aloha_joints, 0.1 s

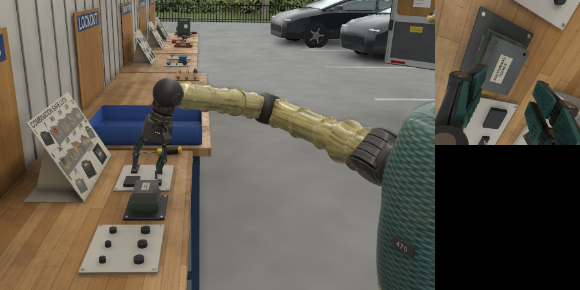R joints -44 90 -119 114 81 96 -52, 597 -624 152, 24 -19 -95, 92 -26 28, 60. Torso joints 546. Base. Camera 961 608 660, -41 -85 -33, -90 43 2
[-0.773, 1.576, -2.083, 1.986, 1.415, 1.683, -0.900, 0.54, 0.546, 0.000, 0.000, 0.000]

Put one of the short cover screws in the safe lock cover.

[-0.767, 1.565, -2.077, 2.005, 1.386, 1.676, -0.912, 0.54, 0.546, 0.000, 0.000, 0.000]
